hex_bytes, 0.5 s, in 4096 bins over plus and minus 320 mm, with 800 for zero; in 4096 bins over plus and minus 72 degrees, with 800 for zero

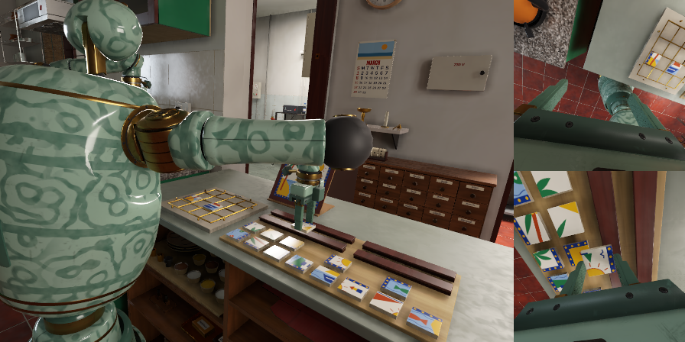R 154 345 759, 1 100 -1, 63 0 77, 51. L -454 118 1090, 0 100 0, 85 0 -53, 110. Base. Camera 413, 1 26 97, 100 -6 0

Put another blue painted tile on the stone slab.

B6B8D17FB80080080096C800800800800800800000800800800
